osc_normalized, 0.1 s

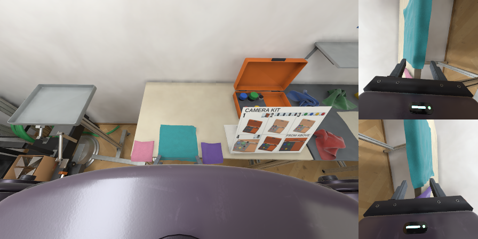R 253 -102 0, 90 26 -35, 36 -1 93, 60. L 257 114 -3, 90 -27 -34, -36 1 -93, 64. Base. Head 0 60. Camera 117 0 727, 50 0 -87, 0 -100 0

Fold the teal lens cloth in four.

[0.025, 0.006, -0.001, 0.000, 0.000, 0.000, -0.10, 0.032, -0.008, 0.002, 0.000, 0.000, 0.000, -0.17, 0.000, 0.000, 0.000, 0.000, 0.000]
